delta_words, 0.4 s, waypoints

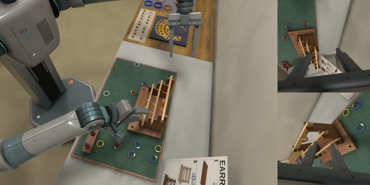R 59 660 309, 65 67 36, -61 74 -29, 42. L 232 547 556, 10 82 -56, 97 -20 -11, 82. Base. Camera 828, 6 84 53, 100 -7 0

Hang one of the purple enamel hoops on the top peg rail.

R left 34 down 47 near 65 tipaway 25 cw 16 tipleft 21 L right 0 tipaway 0 B500500500
